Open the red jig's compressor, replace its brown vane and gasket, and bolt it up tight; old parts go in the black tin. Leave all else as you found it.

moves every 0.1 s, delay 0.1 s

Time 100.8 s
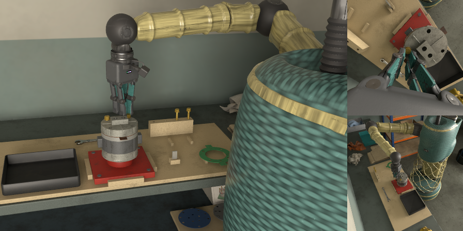C523 R464622538501600500431501427012e576559584

R507500504500544501507
R509500503499551500500
R509500501499551500500e509493499
R509499500500551500500e509493499
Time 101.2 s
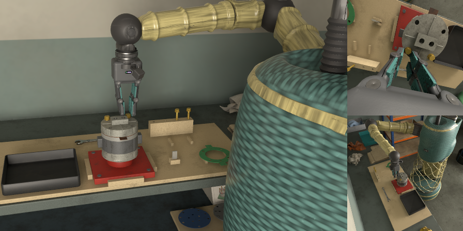C523 R467622540500600500402500481019e580556584

R509500498500550500500
R509499497499549500500
R508500495499549500500
R507500493499550500500
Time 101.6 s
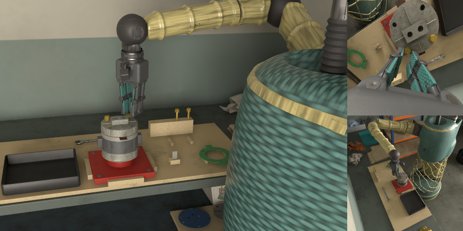C523 R471622539500600499416500554019e583552584

R505499492500549500500e503487496
R504499492500548500488e501489496
R501500496500519500500
R498500503500479500500
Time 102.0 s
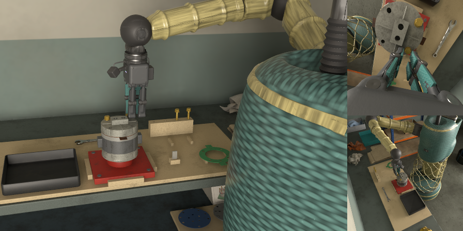C523 R474622536500600500470500595014e585546582

R496500507500457500500
R494500507500451500500
R493500506500450500500e494515504
R492499504501451500500e493514504
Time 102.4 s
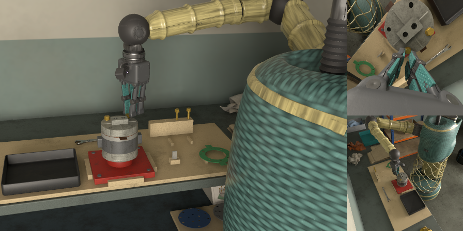C523 R472622539500600499420501560012e584549583

R491500502501452500500e491512503
R491500501501451500500e491511502
R491500499501450500500e492510502
R491499497501449501500e490510501
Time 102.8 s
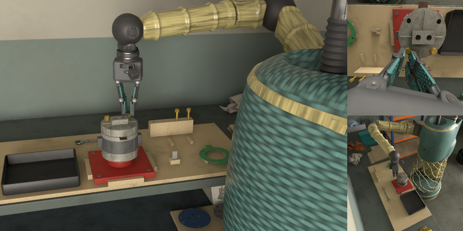C523 R468622540501600500401501488012e581555584

R491500496500449501500
R493500495500454500510
R498500498500488500507
R504500503500528501500
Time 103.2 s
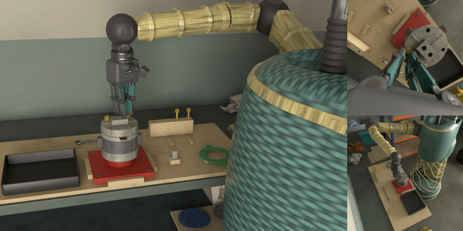C523 R464622538501600500430501429019e576559584

R509499504499548501500e511494500
R510500503499551500500e511494500
R509500501500551500500e510491499
R509499499500550500500
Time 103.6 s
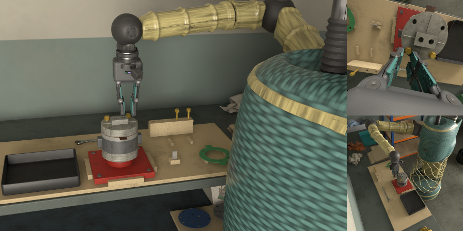C523 R468622540501600500400501491019e580556584

R509499497499549500500
R508499496499549500500
R507500494500548500500e506491498
R506500493500549500500e504490497
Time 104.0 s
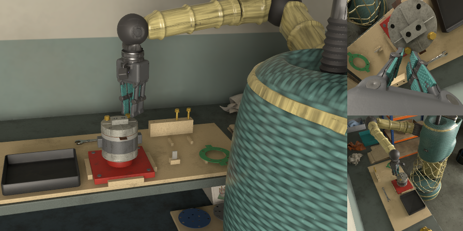C523 R472622539500600499421500561019e584551583

R505500492499549500500e503487496
R503499493500539500488e501488496
R500499499500503500500
R497500505500468500500
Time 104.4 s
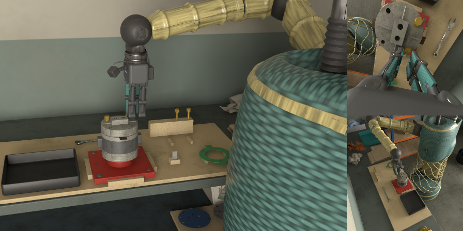C523 R474621536500600500469500595019e585546582

R495500508500453500500
R494500507501451500500
R492500505501451500500e494514504
R492500503501451500500e493515504
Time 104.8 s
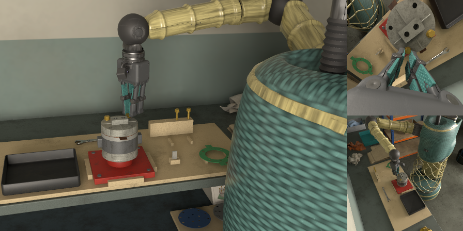C523 R471621539500600499415500553013e584550583

R491500502501450500500e490512502
R491500500501450500500e491511502
R490500498501449500500
R491500496500448500500
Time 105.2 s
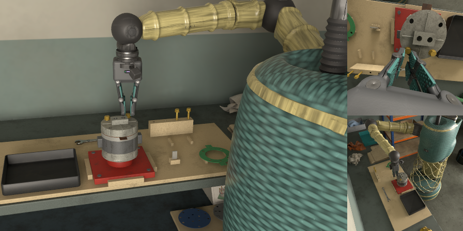C523 R467621540501600500402501479013e580556584

R492500495500450500500
R495500496500466501500
R498500498500487501500
hold
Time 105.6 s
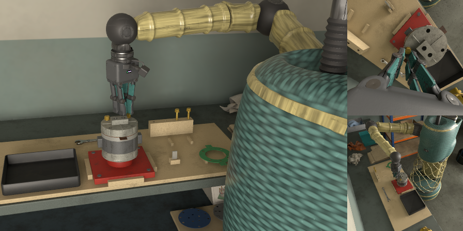C523 R464621538501600500431500428013e576558584

hold
R504500502500522500510e506499501
R507500504500544500506e508495500
R509500504499551500500
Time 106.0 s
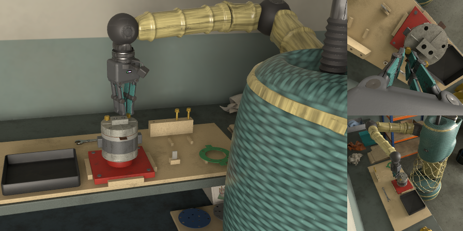C523 R465621539500600500416500445019e577558584

R509500502499551500500
R509499500500551500500
R509500498500550500500e508490498
R509499496499550500500e509492499
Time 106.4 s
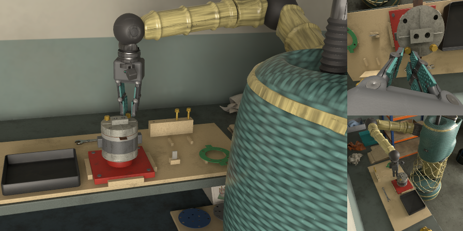C523 R469621540500600500402500520020e581554584

R508500495499549500500e507490498
R507500493500549500500e505489497
R505500492500549500500e503487496
R504499492499548500488e502486495
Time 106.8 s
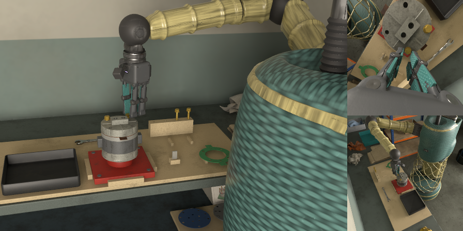C523 R473622538500600500442500581020e585549583

R502499497500520500500e501494498
R498500503500480500500
R496500507500457500500
R494500507500451500500
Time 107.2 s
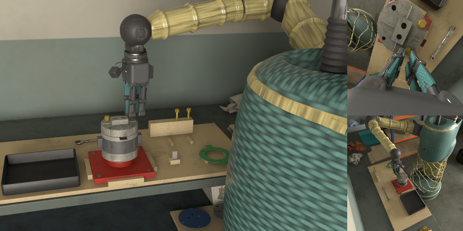C523 R473622538500600499448501585014e585547582

R493499506501450500500
R492499504501450500500e492513503
R491499502501451500500e491514503
R491499501501451501500e492512502
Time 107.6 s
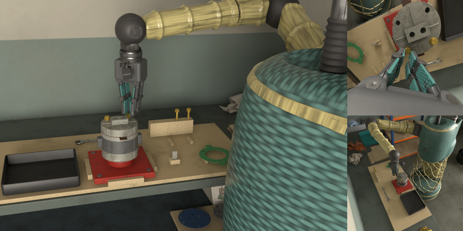C523 R470621540501600499403501526014e583552584

R491500499500450501500e493510502
R491499497500449501500e492511502
R491499495500449501500
R493500494500454500510
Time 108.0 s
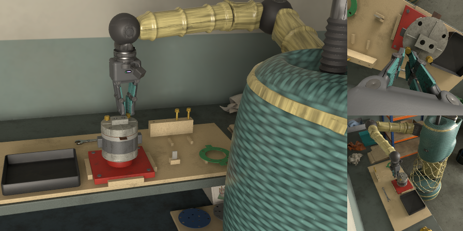C523 R466621539501600500413501451014e578557584

R499499498500488501505
R504499503500528501500
R508499505500548501500e510494500
R509501503499551500500
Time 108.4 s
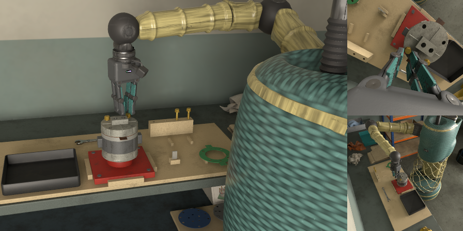C523 R466621540500600500412500453019e578557584

R509500500499551500500
R509499498500550500500
R509500497500549500500
R508500497499549500500e508491498
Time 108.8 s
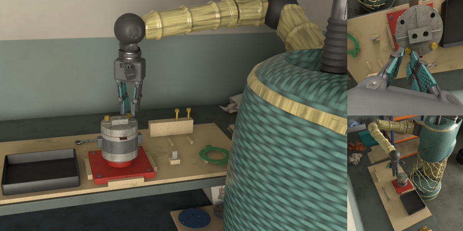C523 R470621540500600500404500528019e582553584

R508500495499549500500e507492498
R507499493500549500500e505489497
R505499491500548500500
R502500492499539500489
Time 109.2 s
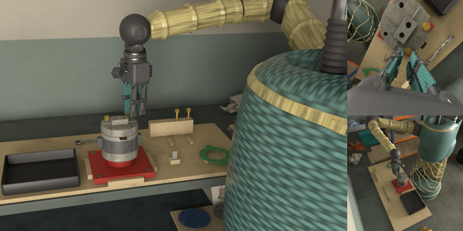C523 R473621538500600500449500586019e585549583

R500500500500503500500
R497499506500468500500
R495499507500453500500
R494499506501450500500e496515505
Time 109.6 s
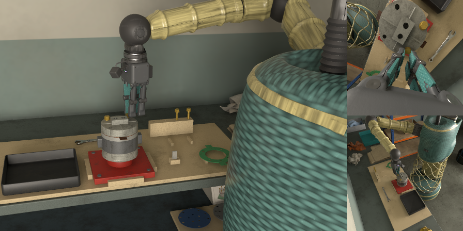C523 R473621538500600499441501581014e585547582

R492499505501450500500e493515504
R492499504501451500500e493512503
R491499502501451501500e492511502
R491499500500450501500e493510502
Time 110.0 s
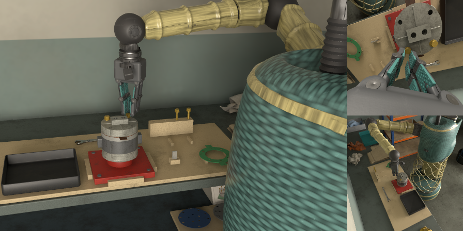C523 R469621540501600500402501518013e582553584

R491499498500449501500e491509501
R491499496500448501500e490510501
R492499495500450501500e491510501
R495499496500466500500e494507501
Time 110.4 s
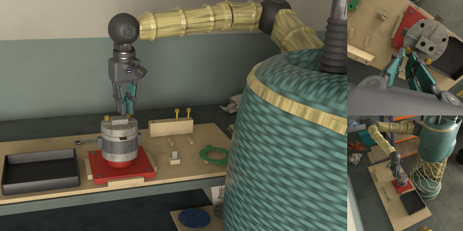C523 R465621539501600500418501443013e578558584

R498499498500487500500
hold
hold
R504499502500522500510
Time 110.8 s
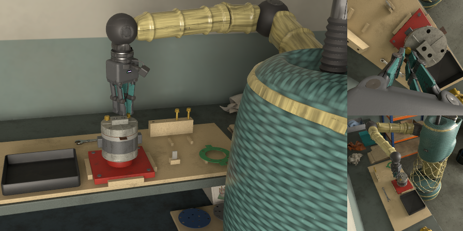C523 R464621538501600500431501427013e576559584

R507499504500544501506
R509499504500551501500
R510500502499551500500e510493499
R509500499499551500500e509493499
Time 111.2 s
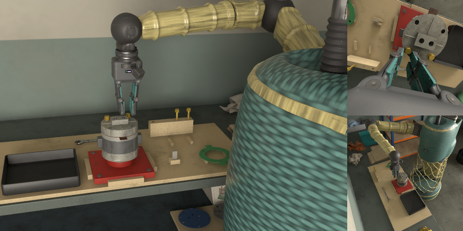C523 R467621540500600500402500481020e580556584

R509501498499550500500e508491498
R508499497499549500500e508489498
R508499495500549500500e506488497
R507500493500549500500e505488497
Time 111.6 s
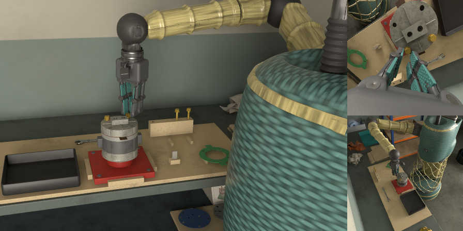C523 R471621539500600499416500554020e584552584

R505500492499549500500
R504499492499548500488
R502499496500520500500
R498499503500480500500
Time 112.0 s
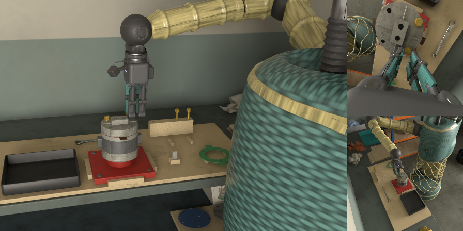C523 R474621536500600500470500595015e585546582

R496500507500457500500e499515505
R494500507500450500500e496517505
R492500505501449500500e495513504
R491500504501450500500e493511503
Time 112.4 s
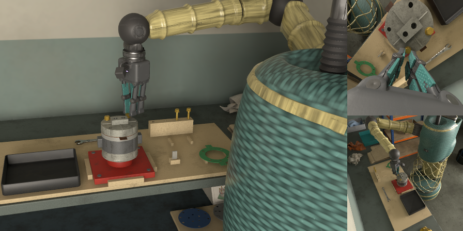C523 R472621539500600499420501560012e585550583

R491500502501451500500e491511502
R490500500501450500500e491511502
R490500498500449501500e491511502
R491500497500448501500e492511502
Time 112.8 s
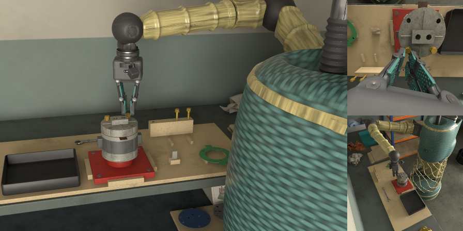C523 R468621540501600500401501489012e581555584

R491500495500448501500e490511501
R493500494500453500510e491510501
R499500497500487500507e499504501
R505500502500527501500
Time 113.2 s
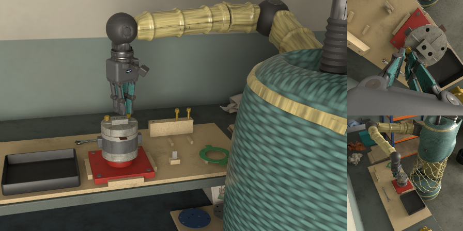C523 R464621538501600500429501430019e576559584

R508499505500547501500
R509499503499551500500
R509500500499550500500e510492499
R509500499500550500500e509492499
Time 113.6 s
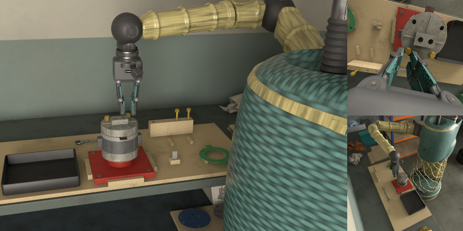C523 R468621540500600500400500491019e580556584

R509500498500550500500e507490498
R508499496499549500500e508489498
R507500494499548500500e506489497
R506500493500548500500e504488496
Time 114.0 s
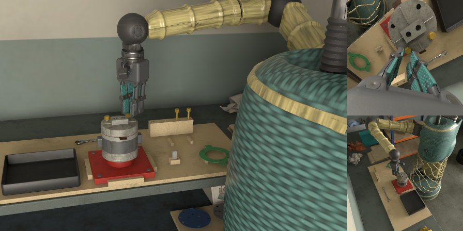C523 R472621539500600499421501561019e584552584

R505499492500549500500e502488496
R503499492500540500488e501490497
R500499499500503500500e500497499
R497500506500467500500e499509503
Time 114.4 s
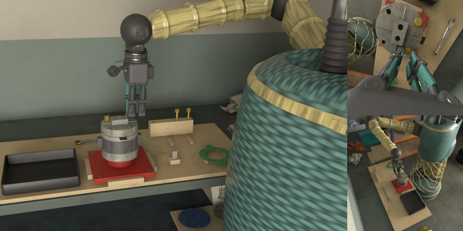C523 R474621536500600500469500595014e585546582

R495500507500453500500e499514505
R494500506500451500500e496513504
R492500505501450500500e494512503
R491500503501450500500e493512503
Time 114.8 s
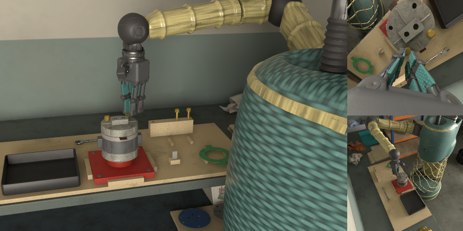C523 R471621539500600499415501553012e584551584

R491500502501450500500e491511502
R491500500500450500500e491510502
R491500498500449500500e491511502
R491500496501449501500e490510501
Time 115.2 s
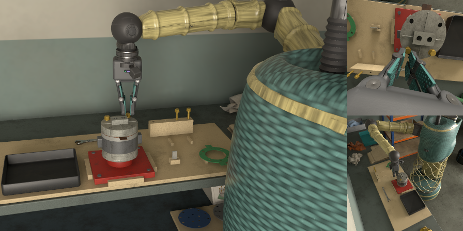C523 R467621540501600499402501480012e580556584

R492500495501450501500e492509501
R495500496500466500500e495507501
R498500498500486500500
hold
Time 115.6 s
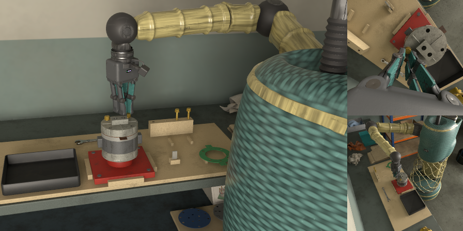C523 R464621538501600500431501428012e576559585

hold
hold
hold
hold
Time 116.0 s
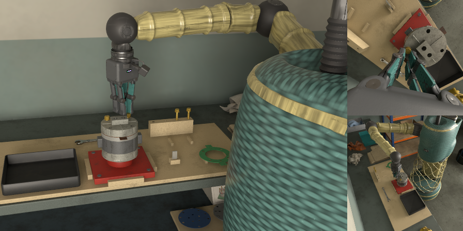C523 R464621538501600500431500427012e576560585

R501501500
hold
hold
R504501502500522500510
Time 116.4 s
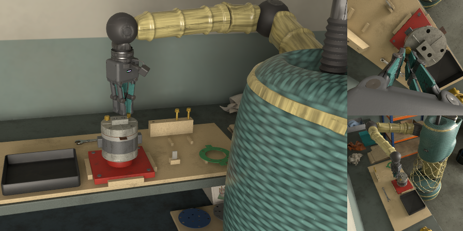C523 R464621538500600500431500427012e576560585

R507501504500544500507
R508500503499551500500
R509499501499551500500e509492499
R509499500500551500500e510492499
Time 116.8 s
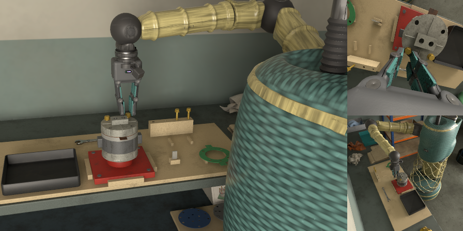C523 R467621540501600499402501481019e579556584

R509500498500550500500e510491499
R509500496500549500500
R508499495500549500500
R507499493499550500500
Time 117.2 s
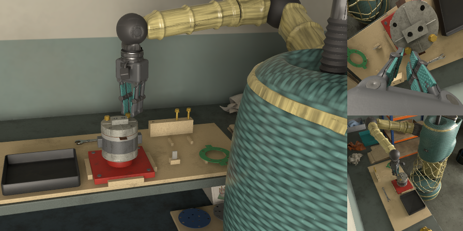C523 R471621539500600500416500554019e583552584

R505499492499549500500
R504500492500548500488e502490497
R501500496500519500500e502498500
R498500503500479500500e500508503
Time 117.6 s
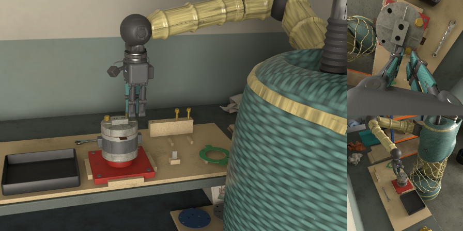C523 R474621536500600500470500595014e585546582

R496499506500457500500
R494499506500451500500
R493499505500450500500
R492499504501451500500
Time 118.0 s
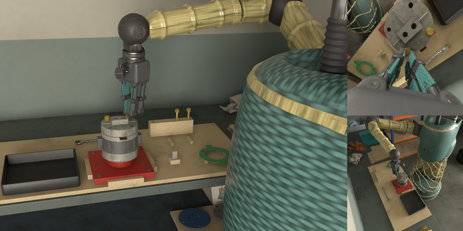C523 R472621539500600499420501560012e584550583

R491499502501451500500e492513503
R491500501500450500500
R490499499500449501500
R491499497500449501500
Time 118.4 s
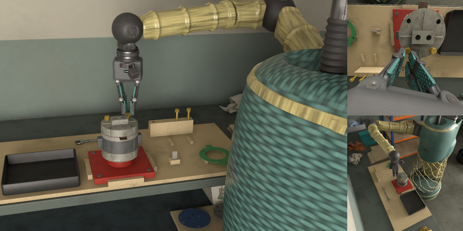C523 R468621540501600499401501488012e581555584

R491499495500449501500
R493500494500454500510e492512502
R499500498500489500507
R505499502500529501500
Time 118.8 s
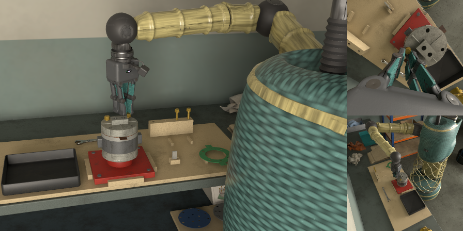C523 R464621538501600500430501429018e576559584

R508499504500547501500
R509499503499551501500
R509501501499551500500e509493499
R509500499500550500500e508493499
